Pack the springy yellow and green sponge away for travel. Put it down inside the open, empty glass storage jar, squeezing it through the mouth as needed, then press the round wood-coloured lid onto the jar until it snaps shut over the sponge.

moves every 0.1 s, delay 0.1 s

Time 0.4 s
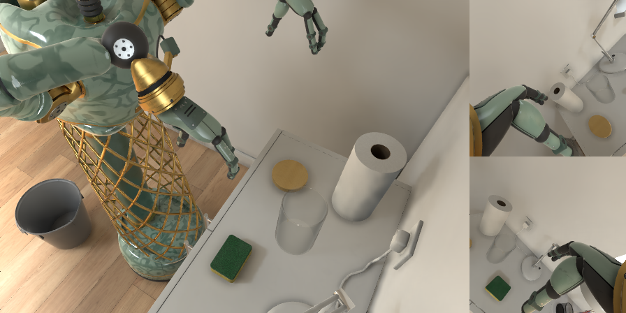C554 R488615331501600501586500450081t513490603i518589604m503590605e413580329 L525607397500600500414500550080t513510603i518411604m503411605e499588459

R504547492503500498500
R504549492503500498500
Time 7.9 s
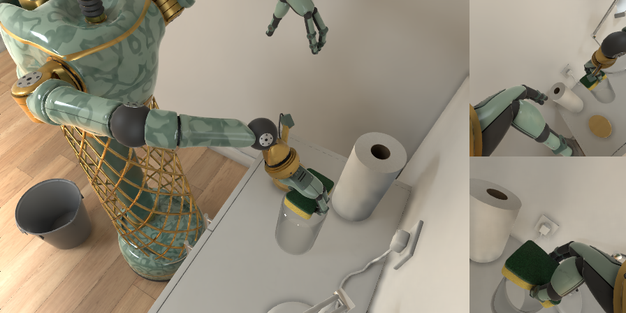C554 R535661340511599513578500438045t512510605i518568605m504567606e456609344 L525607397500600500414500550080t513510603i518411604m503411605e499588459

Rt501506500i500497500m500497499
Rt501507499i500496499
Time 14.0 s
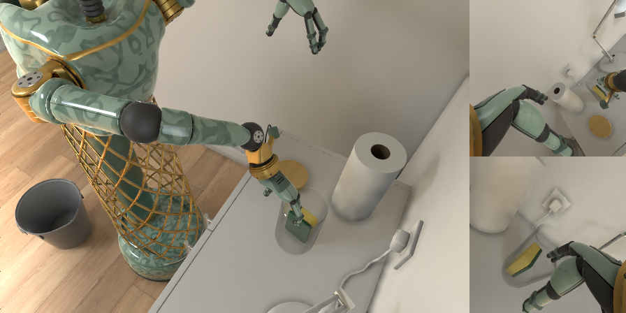C554 R525679346500600500572500430080t513493604i518586605m503586605e458612348 L525607397500600500414500550080t513510603i518411604m503411605e499588459

R496452501 L499511498498498500500
R493452500 L502523496497496501500
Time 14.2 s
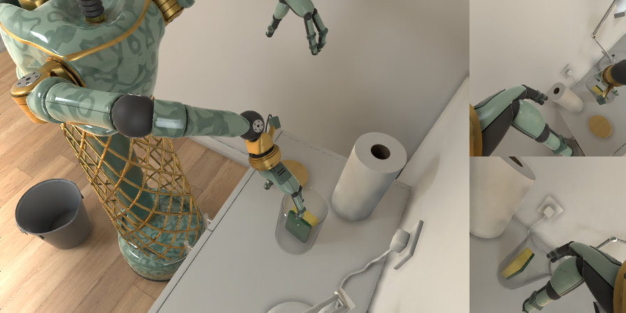C554 R524666346500600500572500430080t513493604i518586605m503586605e455604347 L525609397500600499413500549080t513510603i518411604m503411605e499589460

R477462495 L505536494495495501500
R460475489 L506545491494494501500
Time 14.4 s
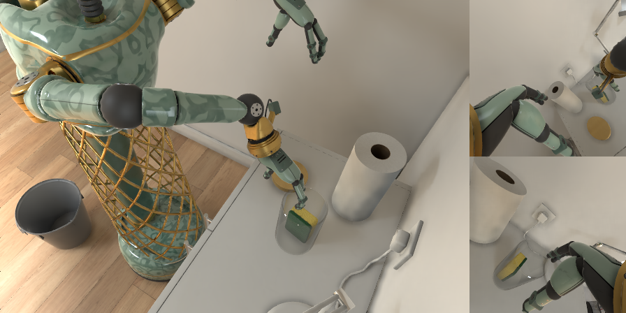C554 R523659346500600500572500430080t513493604i518586605m503586605e454601346 L526614396499600497412501547080t513510603i518411604m503411605e500590460

R451484486 L505549490494493502500
R448489485 L505550490494493502500
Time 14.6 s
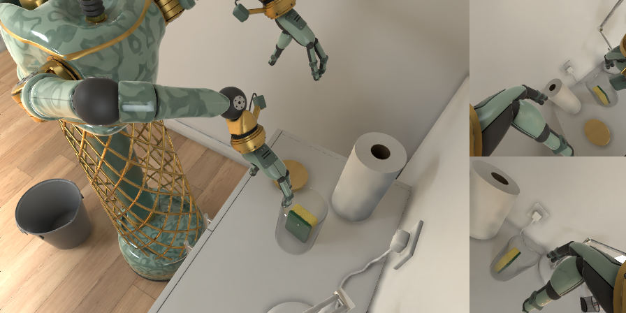C554 R514654343501600500572499430080t513493604i518586605m503586605e447593341 L528625394498600492409502542080t513510603i518411604m503411605e502594462

R448491485 L506551491493493502500
R449491486 L506551492493493502500
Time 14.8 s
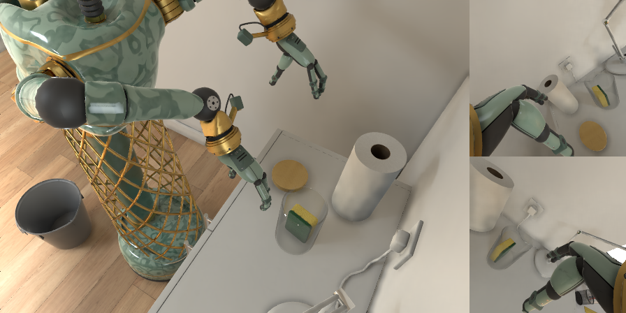C554 R502652339501600500572499430080t513493604i518586605m503586605e439588335 L530636391497599487407502537080t513510603i518411604m503411605e504599462

R450491487 L506551493494493501500e509528495
R453492488 L505551494494493501500
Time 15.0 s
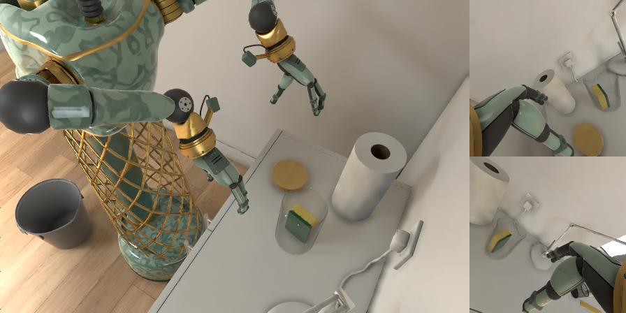C554 R492650336501600500572499430080t513493604i518586605m503586605e429585331 L531647389496598482405502532080t513510603i518411604m503411605e506604462

R462494490 L504552495494494501500
R473496493 L504552495495494501500
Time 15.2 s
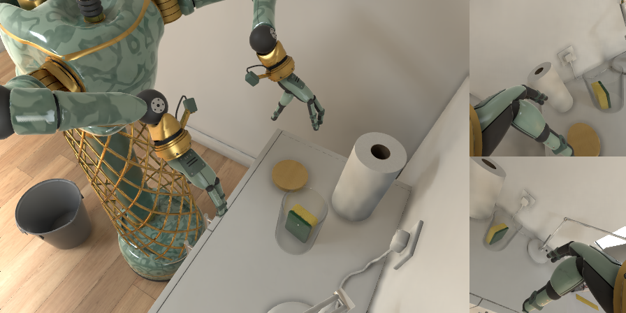C554 R482648334501600500572499430080t513493604i518586605m503586605e419584327 L533659388496597477404503527080t513510603i518411604m503411605e508610461

R486499496 L503552496495494501500
R495500499 L503551497495495501500
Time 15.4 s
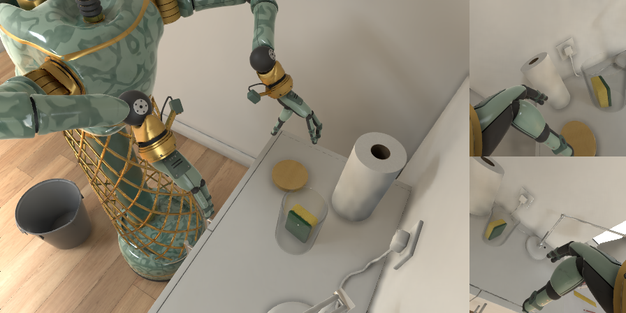C554 R478647332501600500572499430080t513493604i518586605m503586605e413584325 L534670386497596474403503523080t513510603i518411604m503411605e509615459

L503550499495495501500e499533492
L502547500496496501500
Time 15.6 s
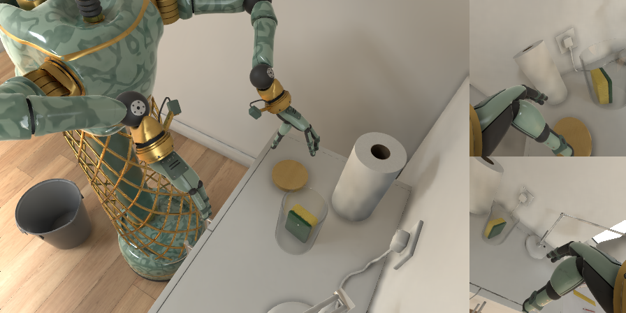C554 R477647332500600500572500430080t513493604i518586605m503586605e412585325 L534682385497595470402503519080t513510603i518411604m503411605e509621457

L500538500497497500500
L499526500498498500500
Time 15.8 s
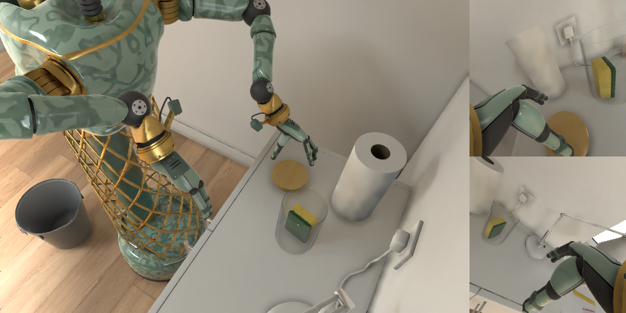C554 R478647332500600500572500430080t513493604i518586605m503586605e412584325 L535692385497594467401502516080t513510603i518411604m503411605e508628456

L499513501
L499503501
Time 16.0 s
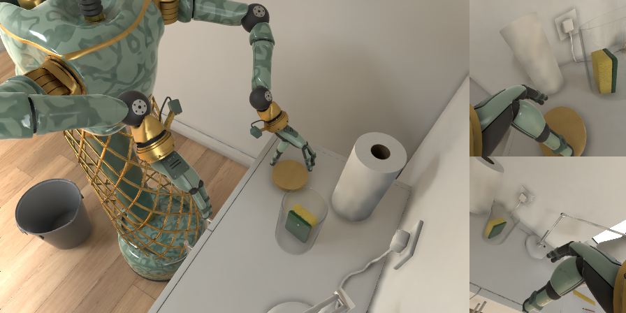C554 R477647332500600500572500430080t513493604i518586605m503586605e412584325 L535696385497594466401502515080t513510603i518411604m503411605e508632455

hold
hold
hold
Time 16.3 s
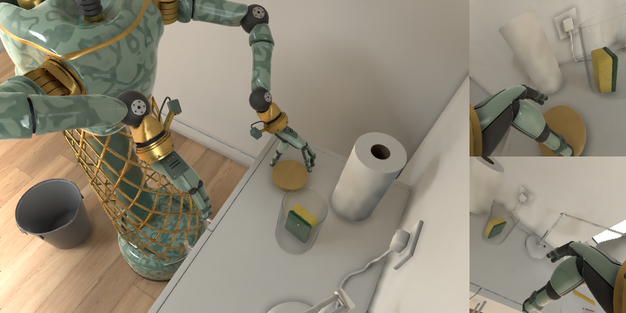C554 R477647332500600500572500430080t513493604i518586605m503586605e412584325 L535697385497594466401502515080t513510603i518411604m503411605e508633454

hold
R500500502
R501501502 L498499501
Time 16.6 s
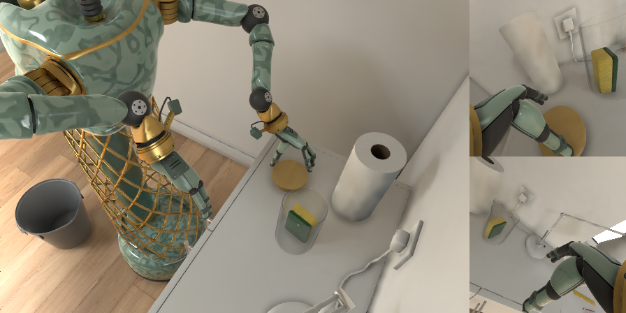C554 R477647332500600500572500430080t513493604i518586605m503586605e412584325 L535697385497594466401502515080t513510603i518411604m503411605e508633454

hold
hold
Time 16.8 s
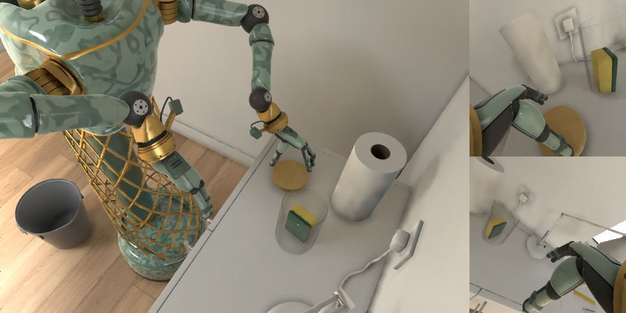C554 R478647332500600500572500430080t513493604i518586605m503586605e413584325 L535696385497594466401502515080t513510603i518411604m503411605e508633454

hold
Li500499500
Lt500505498i500494497m500497498
Lt500512494i500488494m500490495
Lt498516490i500483489m500484490
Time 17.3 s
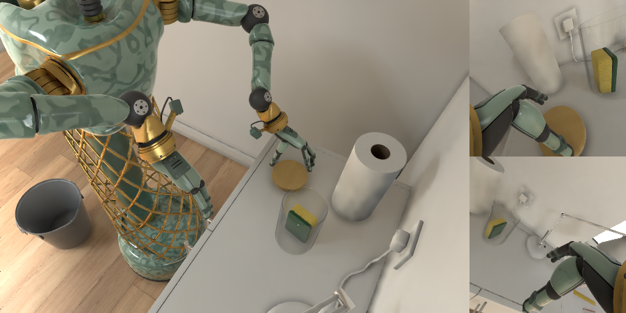C554 R478647332500600500572500430080t513493604i518586605m503586605e413584325 L535696385497594466401502515080t513511603i518410604m503410605e508633454

Lt499516489i500482487m500483488
Lt500511490
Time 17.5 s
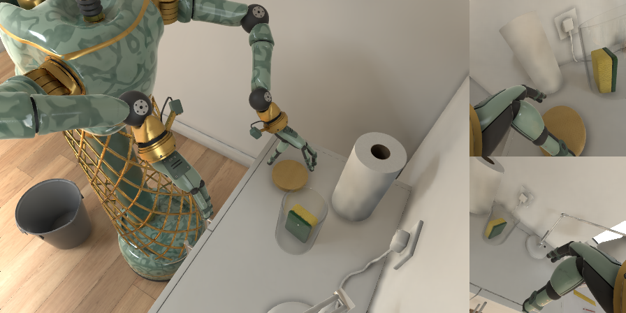C554 R478647332500600500572500430080t513493604i518586605m503586605e413584325 L535696385497594466401502515080t512520599i518403601m503402601e508633454

Lt501506494m500493494
hold
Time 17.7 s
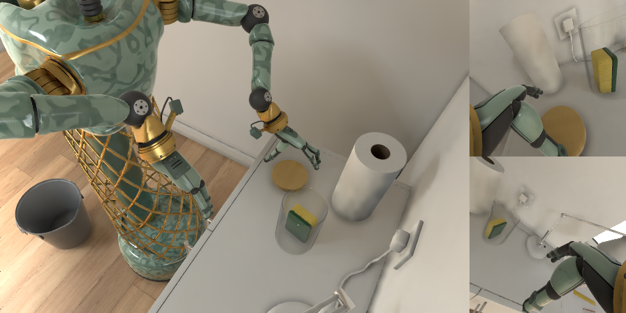C554 R478647332500600500572500430080t513493604i518586605m503586605e413584325 L535696385497594466401502515080t512529592i518393593m503392593e508633454

hold
L499507502t500496504i500505504m500505504
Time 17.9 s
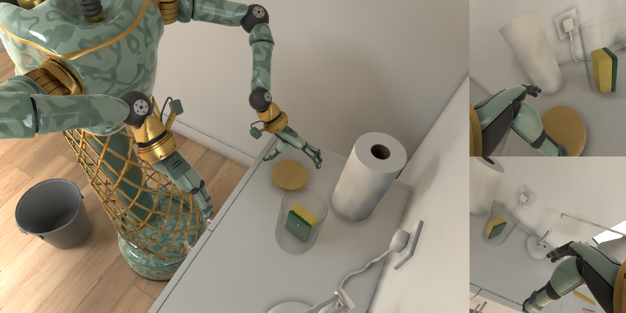C554 R478647332500600500572500430080t513493604i518586605m503586605e413584325 L535696385497594466401502515080t513531589i518390590m503390591e508633454

L500516502500499500500m500505504
L500521501i500505504m500505504
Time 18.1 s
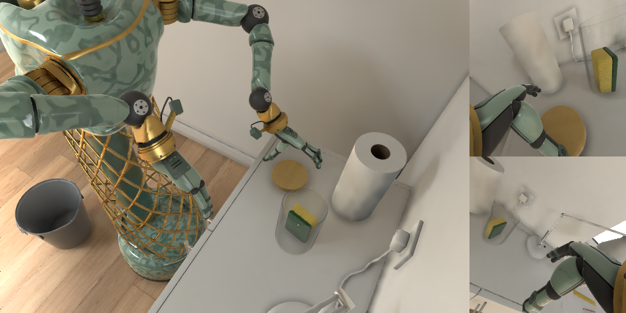C554 R478647332500600500572500430080t513493604i518586605m503586605e413584325 L535698385497594466401502515080t513530590i518391591m503390591e508633454

R499500501 L499521501i500501501m500499500
L499519501t500496502i500505503m500502501
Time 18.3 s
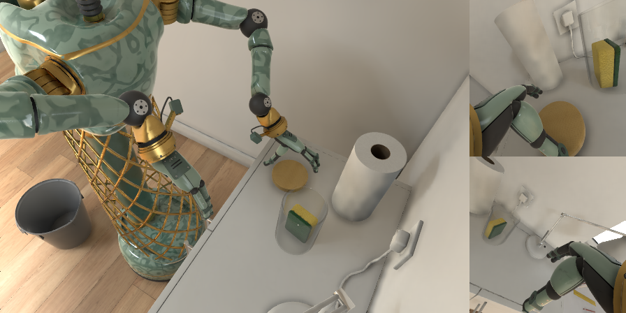C554 R478647332500600500572500430080t513493604i518586605m503586605e413584325 L535702385497594466401502514080t513527593i518395594m503394595e507636453

L499515501t500500499i500501500m500501501
L499508501t500498501i500504502m500503501
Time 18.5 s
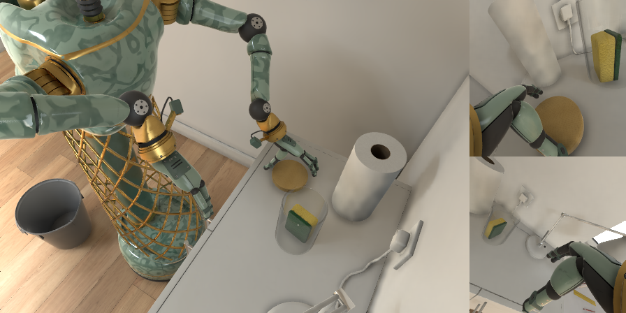C554 R478647332500600500572500430080t513493604i518586605m503586605e413584325 L535707385497594466401502514080t513526594i518396595m503394595e506638452

Lt500492505i500507503m500505502
Lt500501500i500499500m500501500
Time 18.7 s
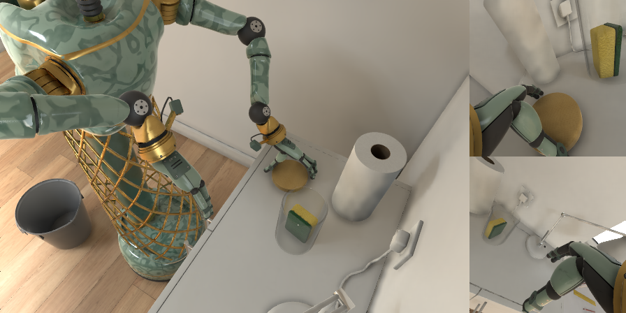C554 R478647332500600500572500430080t513493604i518586605m503586605e413584325 L535709385497594466401502514080t513526594i518398595m503395596e506639451

Lt500496502i500502501m500502501
Lt500501500i500500501m500502503
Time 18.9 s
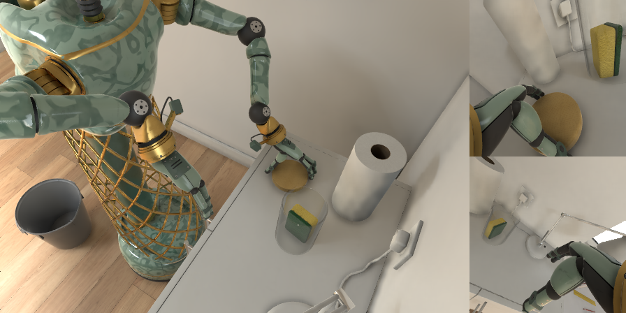C554 R478647332500600500572500430080t513493604i518586605m503586605e413584325 L535709385497594466401502514080t513523596i518400597m503398596e506639451

Lt500498501i500503502
Li500502502m500503503
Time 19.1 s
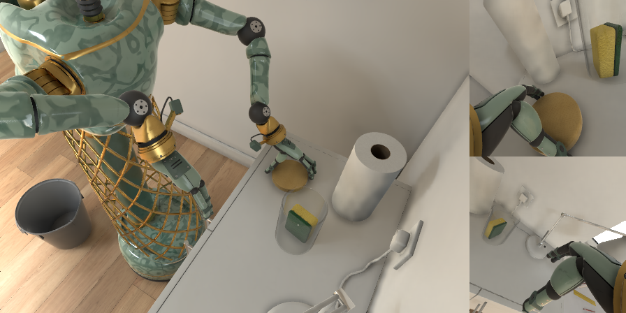C554 R478647332500600500572500430080t513493604i518586605m503586605e413584325 L535709385497594466401502514080t513522597i518401598m503399598e506639451

Lt500498501i500504502m500505503
Lt500497502i500504502m500505503
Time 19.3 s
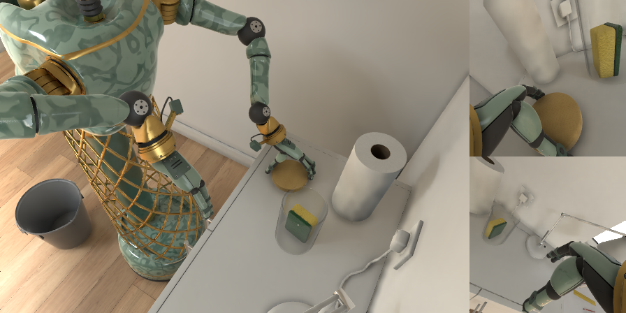C554 R478647332500600500572500430080t513493604i518586605m503586605e413584325 L535709385497594466401502514080t513521597i518402599m503400599e506639451

Lt500497502i500504502m500505503
Lt500497502i500502502m500504503
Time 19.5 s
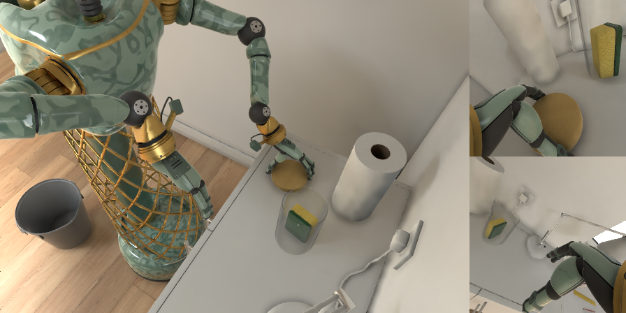C554 R478647332500600500572500430080t513493604i518586605m503586605e413584325 L535709385497594466401502514080t513519598i518405600m503404601e506639451

Lt500497502i500502502m500505503
Lt500497502i500497499m500505503
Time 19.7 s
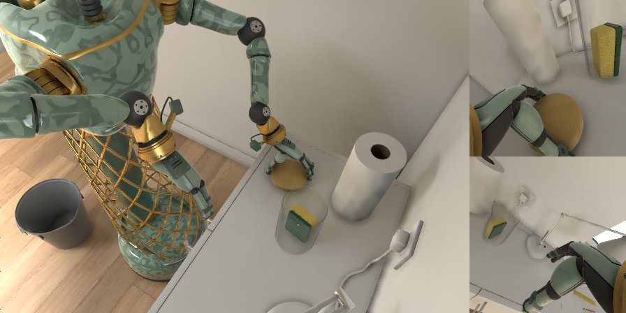C554 R478647332500600500572500430080t513493604i518586605m503586605e413584325 L535709385497594466401502514080t513518599i518405601m503406603e506639451

Lt500502499m500506502
Lt500497501i500505502m500502500
Lt500489503i500512504m500504500
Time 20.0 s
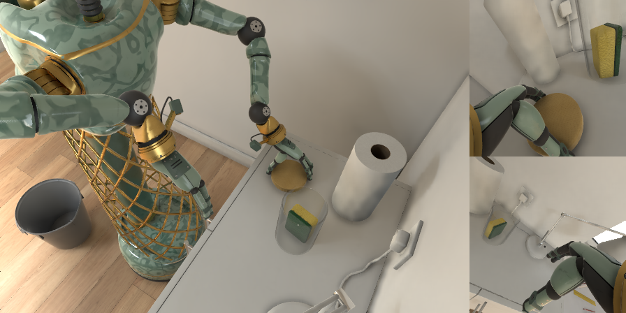C554 R478647332500600500572500430080t513493604i518586605m503586605e413584325 L535709385497594466401502514080t513518600i518403600m503408605e506639451

Lt500479505i500516505m500506500
Lt500479505i499514504m500508501
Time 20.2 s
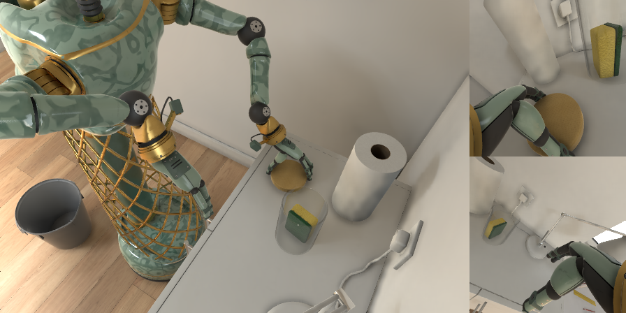C554 R478647332500600500572500430080t513493604i518586605m503586605e413584325 L535709385497594466401502514080t513516600i518406602m503409604e506639451

Li499515504m500509501
hold
L499498500
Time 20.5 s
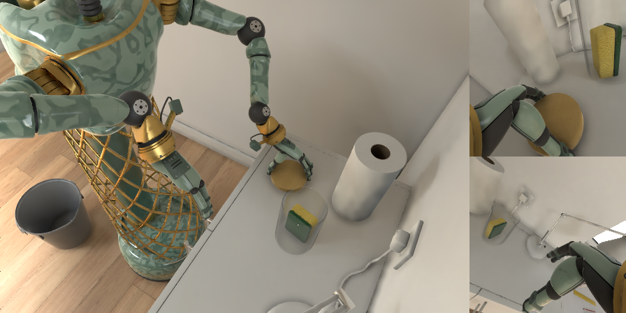C554 R478647332500600500572500430080t513493604i518586605m503586605e413584325 L535709385497594466401502514080t513515601i518407602m503409604e506639451

L499489498
L499478495
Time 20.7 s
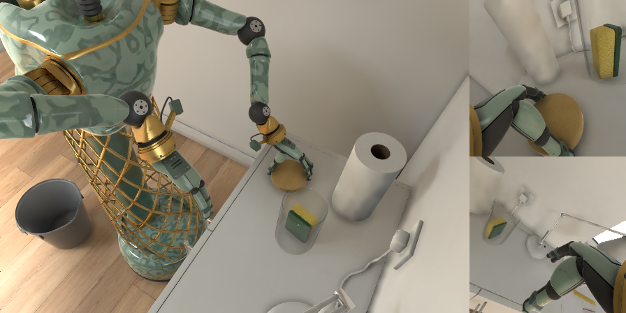C554 R478647332500600500572500430080t513493604i518586605m503586605e413584325 L535708385497594466401502514080t513514601i518407602m503409604e506639451

L499465491500501500500e505484501
L499456489499502500500
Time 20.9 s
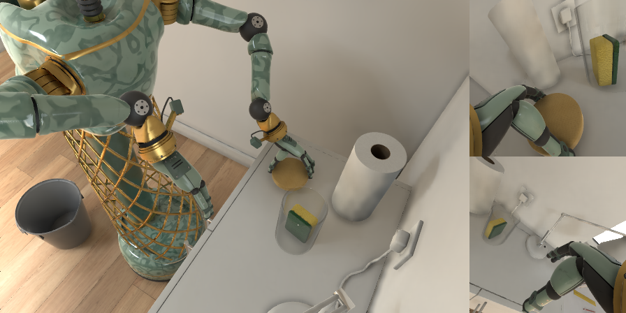C554 R478647332500600500572500430080t513493604i518586605m503586605e413584325 L535702383497594466401502514080t513514601i518407602m503409604e507636451

L498452488499502500500
L499451487500502500500
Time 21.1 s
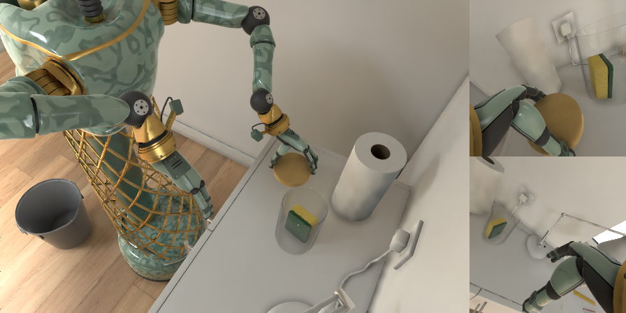C554 R478647332500600500572500430080t513493604i518586605m503586605e413584325 L535689380497594466401502516080t513514601i518407602m503409604e509629452

L499451486500502500500
L499452484500502500500
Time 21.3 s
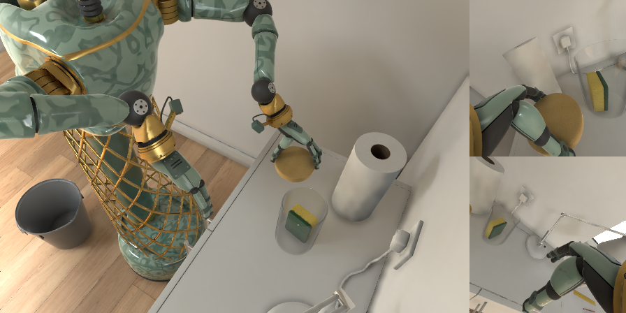C554 R478647332500600500572500430080t513493604i518586605m503586605e413584325 L535681378496594466402502517080t513514601i518407602m503409604e509626451

L499456478500502500500e499480483
L499462471500503500500e497485474
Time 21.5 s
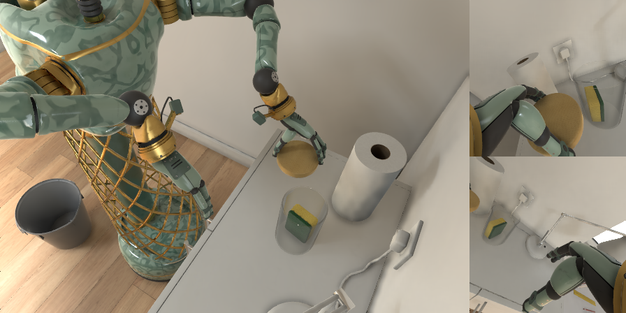C554 R478647332500600500572500430080t513493604i518586605m503586605e413584325 L535671374496594466402502519080t513514601i518407602m503409604e509620449

L499473462500503500500e494491462
L499485455500503499500t499482504m501510502e490500454
